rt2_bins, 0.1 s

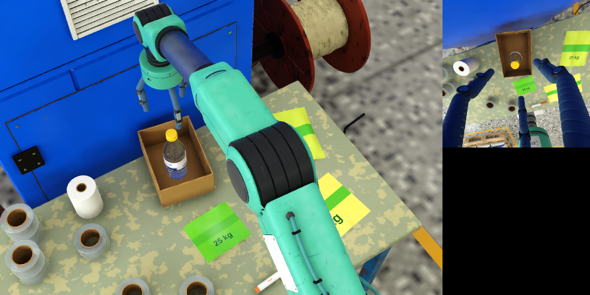R 938 -69 314, 0 0 -100, 45 -90 0, 102. Camera 70 262 1521, 48 -27 -83, -51 -86 -2

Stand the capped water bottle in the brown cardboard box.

1 128 128 128 128 128 128 52
